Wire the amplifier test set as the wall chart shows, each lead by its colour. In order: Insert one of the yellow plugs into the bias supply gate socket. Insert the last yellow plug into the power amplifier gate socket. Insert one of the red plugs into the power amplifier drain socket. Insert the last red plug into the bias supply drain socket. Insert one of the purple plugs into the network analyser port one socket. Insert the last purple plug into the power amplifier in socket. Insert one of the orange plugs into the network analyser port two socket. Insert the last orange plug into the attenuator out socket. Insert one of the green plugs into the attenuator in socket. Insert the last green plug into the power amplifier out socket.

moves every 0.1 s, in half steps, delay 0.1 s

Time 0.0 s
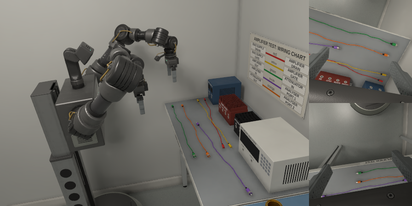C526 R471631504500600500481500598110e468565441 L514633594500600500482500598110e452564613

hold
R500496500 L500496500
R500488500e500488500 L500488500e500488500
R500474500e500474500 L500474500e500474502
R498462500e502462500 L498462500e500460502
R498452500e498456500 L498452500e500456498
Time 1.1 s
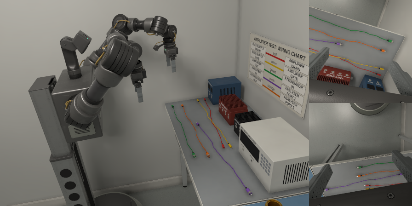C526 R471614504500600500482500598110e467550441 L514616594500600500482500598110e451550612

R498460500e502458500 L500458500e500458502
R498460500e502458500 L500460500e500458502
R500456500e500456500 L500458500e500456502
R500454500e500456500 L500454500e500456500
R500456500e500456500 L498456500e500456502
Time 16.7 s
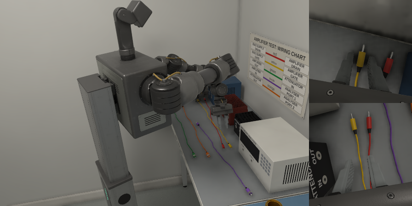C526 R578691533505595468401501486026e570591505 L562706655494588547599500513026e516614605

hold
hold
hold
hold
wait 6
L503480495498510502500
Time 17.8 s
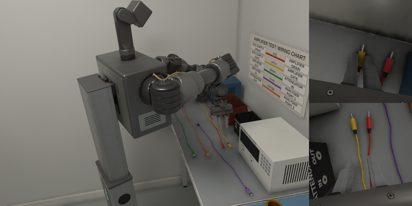C526 R578691533505595468401501486026e570591505 L562706655494588547599500513011e516614605

L507458491499524506500
L509454492500548514500
L509470494502568522500e475460541
L508480497506580523500
L504486499508582523500
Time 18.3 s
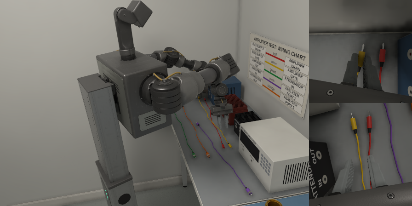C526 R578691534505595468401501486026e570591505 L563698653500588548598510482011e513605614

L498486500512584522500e458470550
L498482498514584520500e448476554
L498478498517584517500e439478557
L500478500521584515500e438478553
L502484500522582510500e432488552
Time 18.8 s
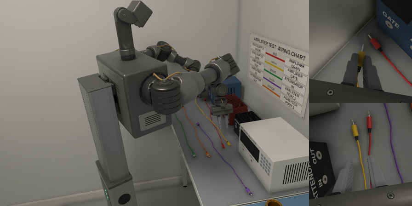C526 R578691534505595468401501486026e570591505 L564694653521584550558531424011e501597627

L509488505519574507500e433498546
L525502514515556504500e458516526
L538514522511538502500e490522504
L544518519
L541512511502506500500
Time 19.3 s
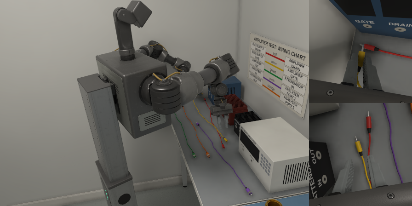C526 R577691534505595468401501486026e570591505 L568693655543578545508546412011e490598635

L525506502
hold
L498500500
hold
hold
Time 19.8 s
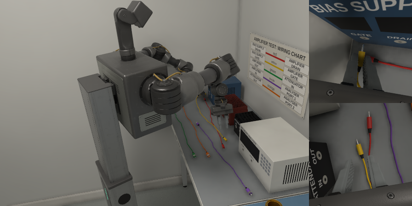C526 R578691534505595468401501486026e570591505 L573695657544578544505547412011e494601632

hold
hold
L502498500
L506498501
L511500502
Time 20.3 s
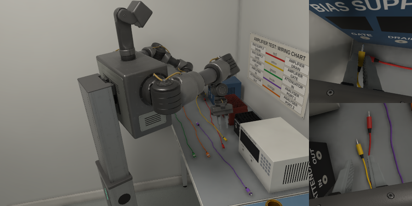C526 R578691534505595468401501486026e570591505 L574695657544578544505547412011e494601632

L511500502
L512500500
L512498500
L512500500
L510500500
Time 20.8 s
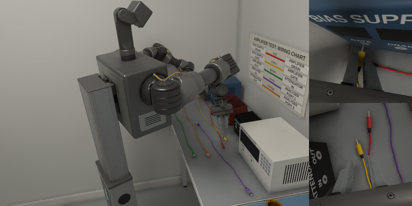C526 R578691534505595468401501486026e570591505 L576695657544578544505547412011e496601630

L513498502
L515498504
L517498503
L519498503
L517498503
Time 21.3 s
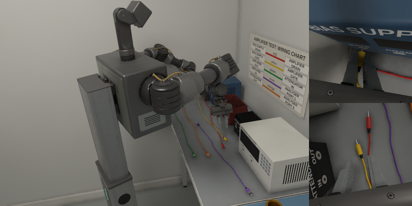C526 R577690534505595468401501486026e570591505 L578695657544579544505546412011e498602628

L521500504502500498500
L525500504
L529500505
L533500504
L535500504501502496500
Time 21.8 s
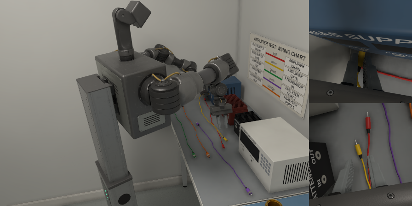C526 R577690534505595468401501486026e570591505 L579695657543579544505547412011e500603627

L504502501500502498500 B500500500
L504500501
hold
hold
hold
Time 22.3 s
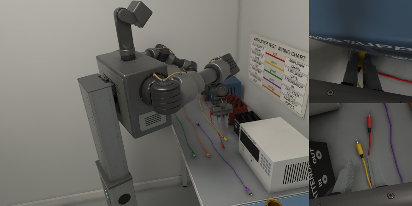C526 R578691534505595468401501486026e570591505 L580695657542579544504547412011e500602627

hold
L500498502501502496500
L494498501
L496498499
L496498499
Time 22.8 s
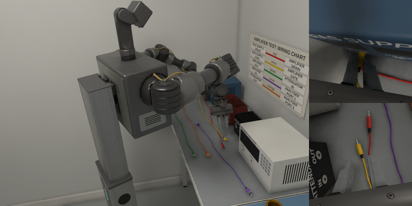C526 R578691534505595468401501486026e570592505 L580695657544578544504547412011e499603628

L494498501
hold
hold
L500498498
hold
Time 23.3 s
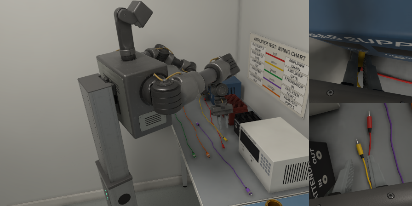C526 R578691534505595468401501486026e570591505 L580695657544578544504547412011e498603628

hold
L498498500
L500500500
hold
hold
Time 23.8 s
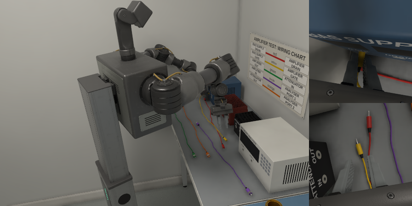C526 R578691534505595468401501486026e570591505 L580695657544578544505547412011e499603628

hold
R505520491500494500500 L500500500500500500515
R509542482500490500500
R512560476500488500500
R512562478500486500500
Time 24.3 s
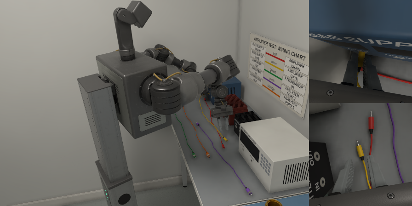C526 R578695532506595468402501483026e570594504 L580695657544578544505547412014e499603628

R507554485
R503536493500496500500
R500518498
R500508500
hold
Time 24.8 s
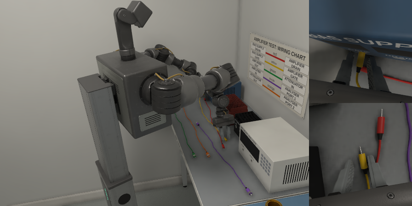C526 R580706529508594468403500476026e570602504 L580695657544578544505547412026e499603628

hold
hold
R498506500500500500474 L500500500
hold
hold
hold
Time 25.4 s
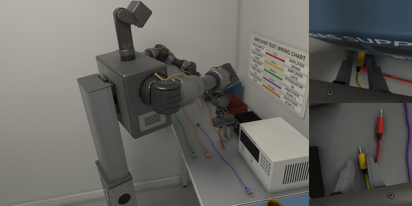C526 R580706529508594468403500476015e570602504 L580695657544578544505547412026e499603628

hold
R504506499
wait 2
R501480508502496498500 L489476486
R501450520501486496500 L474450466
R499420541500464488500 L462428442
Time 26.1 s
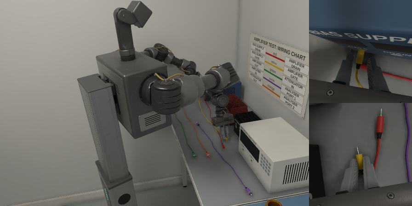C526 R580703530509595469403501474011e570601504 L578692656544578544505547412026e498601629

R494410558501442480500e466416540 L452426423
R488428581505428473500e455430544 L453426413
R487456600509422472500e461472535 L456436412
R485482612514420473500e473516523 L467456427
R484494620516420475500e484528513 L479474447
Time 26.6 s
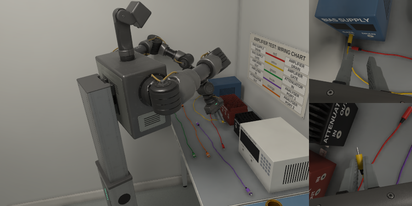C526 R578687549541590487434520428011e562586512 L567675636545578544505547412026e491588634

R481502625521418478500e502538498 L489490469
R477502628525420481500e521548480
R484506618526428487500e535554466
R494514609525438490500e538556461
R516528582517458495500e526564465
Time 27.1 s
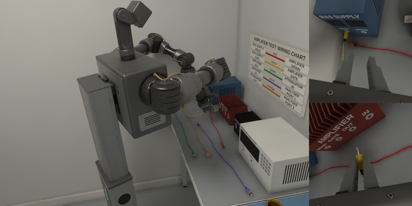C526 R573687581548581535497541409011e563596511 L565673631544578544505547412026e493585633

R534542555510478498500e510560478
R542536529
R535524514 L498500500
R523512504502500500500
hold
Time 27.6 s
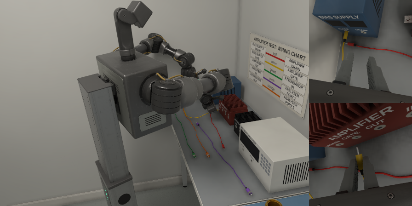C526 R580694591543577546511547412011e565608507 L565673631544578544505547412026e493585633

hold
hold
hold
R500500500499498504500
R504500499499496508500
R508500499498494513500
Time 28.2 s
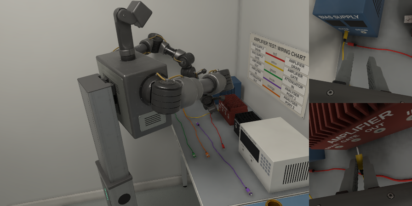C526 R581695591543577547511547412011e565608506 L565673631544578544505547412026e493585633

R510500498498494514500
R508500501498494514500
R506500501498492514500
R508500501500494510500
R510500500499496506500
